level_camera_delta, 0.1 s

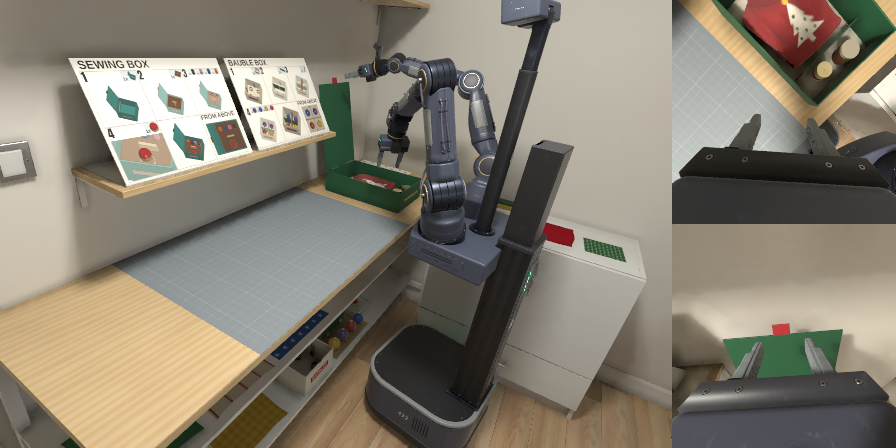R 85 173 1838, -79 34 50, 53 0 85, 59. L 253 456 1487, -4 96 26, 99 1 14, 65. Base. Camera 684, 4 45 89, 100 -9 0

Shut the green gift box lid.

R490503504500500500500 L489496477505512499503 B500500500
